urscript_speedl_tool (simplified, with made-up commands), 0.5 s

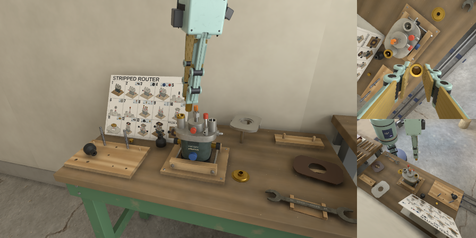R 23 194 547, -12 99 11, 22 13 -97, 28. Base. Camera 1276, -3 45 89, 100 6 0

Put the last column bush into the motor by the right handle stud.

speedl(in_tool([0.165, -0.092, 0.073, -0.20, 0.12, -0.01]), a=5)
rq_move(228)
set_base([0.000, 0.000, 0.000])
